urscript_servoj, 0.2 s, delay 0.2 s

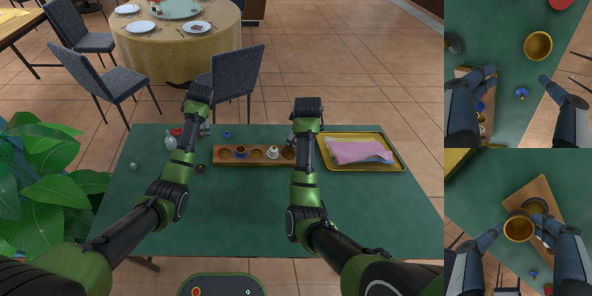R joints 5 26 98 -15 -87 -161, 649 -301 88, 0 0 -100, -88 48 -1, 39, tips 0 -28 145, 12 28 147, -12 29 147. L joints -15 38 78 -13 -79 -161, 719 75 93, 0 -1 -100, 99 10 0, 69, tips 0 44 145, 12 -43 147, -12 -42 147. Torso joints 528. Base. Head 0 52. Camera 110 -1 727, 61 0 -79, 0 -100 0
servoj([0.0885, 0.4607, 1.7114, -0.2627, -1.5101, -2.8038]) # right
rq_move(175) # right
set_thumb([0.000, -0.028, 0.145]) # right
set_index([0.012, 0.028, 0.147]) # right
set_middle([-0.012, 0.029, 0.147]) # right
servoj([-0.2616, 0.6661, 1.3697, -0.2332, -1.3705, -2.8054]) # left
rq_move(115) # left
set_thumb([0.000, 0.044, 0.145]) # left
set_index([0.012, -0.043, 0.147]) # left
set_middle([-0.012, -0.042, 0.147]) # left
set_torso([0.528])
set_base([0.000, 0.000, 0.0000])
set_head([-0.0015, 0.9073])

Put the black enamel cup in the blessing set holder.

servoj([0.0696, 0.3863, 1.8294, -0.2736, -1.5615, -2.8014]) # right
rq_move(206) # right
set_thumb([0.000, -0.018, 0.143]) # right
set_index([0.012, 0.019, 0.145]) # right
set_middle([-0.012, 0.020, 0.145]) # right
servoj([-0.1781, 0.7053, 1.2597, -0.2225, -1.2937, -2.8099]) # left
rq_move(114) # left
set_index([0.012, -0.043, 0.146]) # left
set_middle([-0.012, -0.043, 0.147]) # left
set_base([0.000, 0.000, 0.0001])
